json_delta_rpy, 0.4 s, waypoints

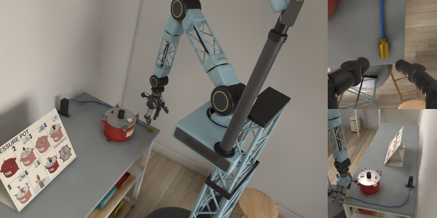R 516 -153 92, -8 0 -100, 7 -100 -1, 39, tips 0 -32 175, 30 123 159, 0 30 178, -30 124 157. Camera -314 1270 1355, 39 -72 -58, -77 -60 23

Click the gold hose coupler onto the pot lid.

{"arm": {"position": {"x": -2.5, "y": -1.6, "z": -35.6}, "rotation": {"roll": -0.2, "pitch": 0.5, "yaw": 6.1}, "grip": 0.26, "thumb": {"thumb_x": 0.0, "thumb_y": -0.7, "thumb_z": 0.1}, "index": {"index_x": 0.0, "index_y": 2.1, "index_z": -2.0}, "middle": {"middle_x": 0.0, "middle_y": 0.1, "middle_z": -0.1}, "ring": {"ring_x": 0.0, "ring_y": -0.2, "ring_z": 0.2}}}
